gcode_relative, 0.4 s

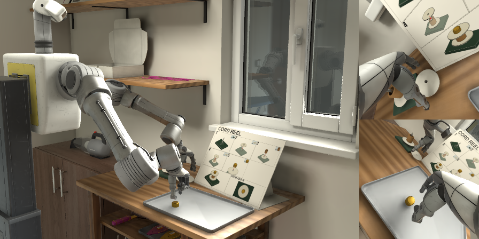R 428 -324 50, 2 0 -100, 94 34 2, 25, tips 15 22 122, 17 80 123, 7 47 80, -11 43 71. L 679 -125 51, 1 14 -99, -100 -4 -1, 104, tips 9 10 133, 26 -112 135, 7 -112 136, -11 -43 71. Base. Camera -703 -1446 673, 70 69 -19, 70 -72 -1

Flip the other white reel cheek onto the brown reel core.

T1 G91 G1 X0.0 Y0.0 Z0.0 A0.0 B0.0 C0.0 S24.8
T2 G91 G1 X1.6 Y2.8 Z-20.9 A0.2 B0.3 C0.0 S103.7
